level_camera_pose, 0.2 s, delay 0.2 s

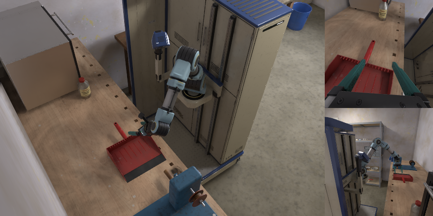R -139 1348 1042, -53 67 52, 70 -1 72, 80. Camera 1458, 0 75 66, 100 0 0
R465837510447567552570499572080

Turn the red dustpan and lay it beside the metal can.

R450842511459568560582500557080
